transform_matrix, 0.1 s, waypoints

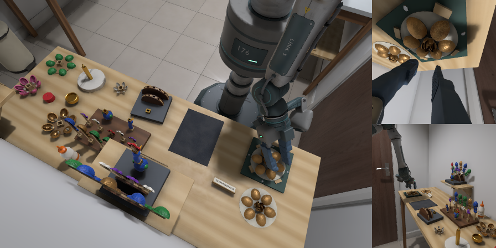R 546 277 69, 34 61 -72, -82 56 9, 36. Base. Camera 872 79 699, -40 -20 -89, -49 87 3
matrix: -0.455 -0.823 0.341 0.546 -0.560 0.562 0.609 0.277 -0.693 0.086 -0.716 0.069; gripper: 0.036
base: 0.000 0.000 0.000

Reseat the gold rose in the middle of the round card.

matrix: -0.613 -0.548 0.570 0.552 -0.347 0.834 0.430 0.271 -0.710 0.066 -0.701 0.069
base: 0.000 0.001 0.000
